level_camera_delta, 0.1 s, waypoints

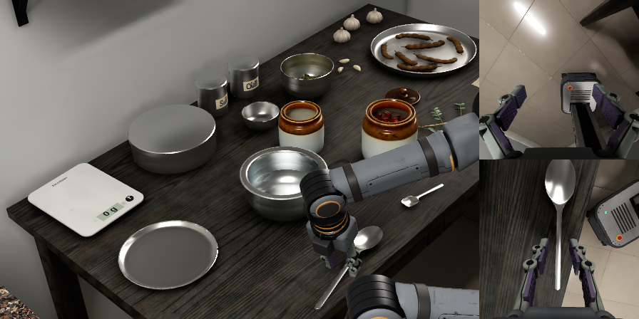R 118 1051 1097, 17 95 26, 84 0 -55, 36. L 116 972 693, 0 100 0, 0 0 100, 106. Camera 1846, -4 59 81, 100 7 0

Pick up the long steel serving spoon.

R500516501500501500500 L500500500
